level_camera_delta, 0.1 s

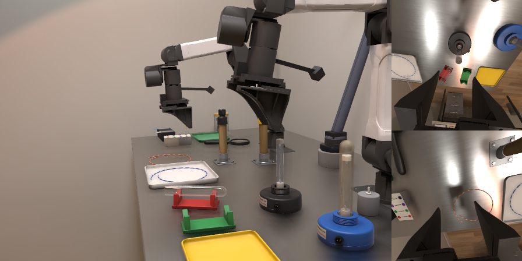R -34 174 1247, 3 100 4, 19 4 -98, 75. L 153 107 721, -19 98 0, 10 2 -99, 73. Camera 292, -1 16 99, 100 5 0

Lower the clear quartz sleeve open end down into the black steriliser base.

L466502507500504504479
